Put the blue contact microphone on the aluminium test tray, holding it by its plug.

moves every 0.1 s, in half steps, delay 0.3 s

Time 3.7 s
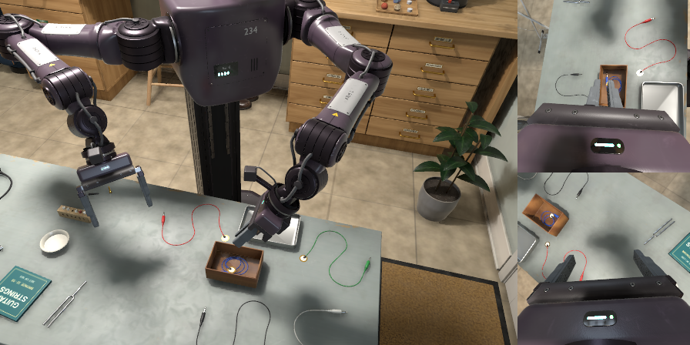C543 R427679393529584454412504452110e355615478 L491680378440580493520524595013e563619452

R502538502e499540494 L502536502e496538497
R502532502e499546494 L502532502e496538497
R502520502e499538496 L500520502
hold
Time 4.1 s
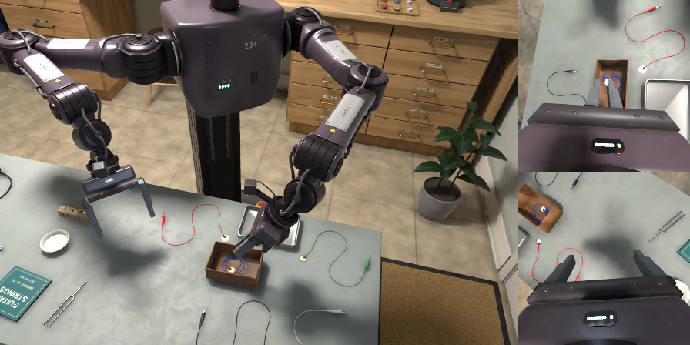C543 R427688393529584454412504452110e355624478 L491689378440580493520524595013e563628452

hold
L501500504
hold
hold
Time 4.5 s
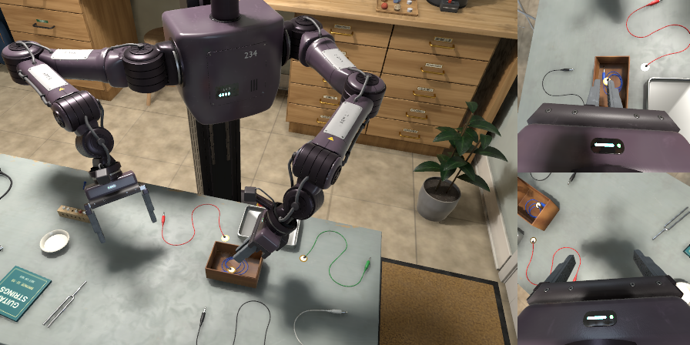C543 R427690393529584454412504452110e355629478 L491691378440580493520524595013e563631452

R500498502 L479520502498502500500
L459538505
L455546504
L463542504
L475532504
